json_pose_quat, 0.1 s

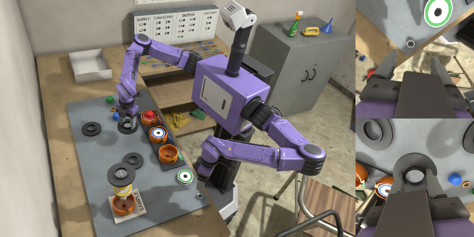R 509 -181 132, 0 0 -100, 45 -90 0, 50. L 404 266 122, 0 0 -100, -89 -45 0, 77. Base. Camera 957 672 1078, -49 -54 -68, -79 60 9
{"right": {"position": [0.509, -0.181, 0.132], "rotation": [0.001, -0.973, -0.229, 0.000], "gripper": 0.050}, "left": {"position": [0.404, 0.266, 0.122], "rotation": [0.001, -0.850, 0.526, 0.001], "gripper": 0.077}, "base": [0.000, 0.000, 0.000]}

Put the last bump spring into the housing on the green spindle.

{"right": {"position": [0.502, -0.183, 0.133], "gripper": 0.040}, "left": {"position": [0.405, 0.268, 0.113], "gripper": 0.042}}
